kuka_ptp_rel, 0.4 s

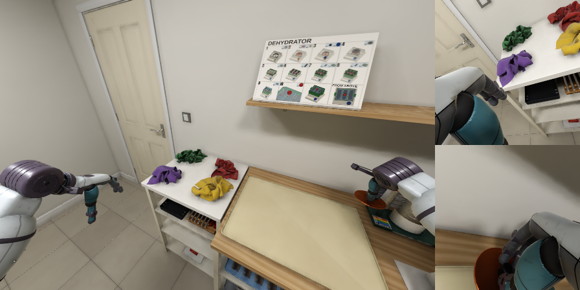R joints 55 58 -41 94 27 -83 67, 760 -536 175, 9 -9 -99, 71 -69 12, 12, tips 22 46 152, 34 79 154, 8 77 154. L joints -9 46 43 131 53 -91 15, 419 551 212, 0 0 -100, -98 -18 0, 119, tips 21 14 152, 30 -130 154, 6 -130 154. Torso joints 555. Base. Camera 135 22 684, 86 22 -47, 25 -97 0

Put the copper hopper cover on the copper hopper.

R: PTP_REL {A1 0.79, A2 8.55, A3 4.25, A4 1.03, A5 13.65, A6 7.93, A7 -16.35}
R: GRIP(0.0)
L: PTP_REL {A1 0.04, A2 0.05, A3 -0.13, A4 -0.02, A5 -0.06, A6 0.00, A7 0.06}
